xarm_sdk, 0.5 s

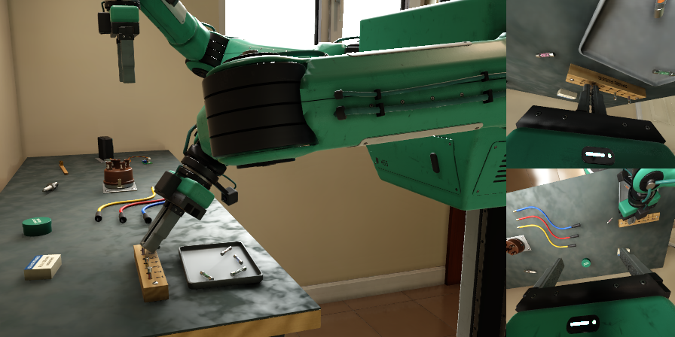R 564 -290 1107, 0 0 -100, 0 100 0, 110. L 553 -103 840, 62 15 -77, -25 97 -1, 5. Camera 625 683 1117, -30 -93 -20, -95 30 -1
right.set_servo_cartesian([564.2, -289.5, 1107.4, 180.0, -0.1, -180.0])
right.set_gripper_position(850)
left.set_servo_cartesian([552.6, -103.2, 839.9, -179.3, 39.9, -165.1])
left.set_gripper_position(40)

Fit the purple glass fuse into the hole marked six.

right.set_servo_cartesian([563.9, -289.5, 1107.7, 180.0, -0.1, -180.0])
left.set_servo_cartesian([552.5, -103.4, 837.5, -179.8, 40.0, -165.5])
left.set_gripper_position(1)
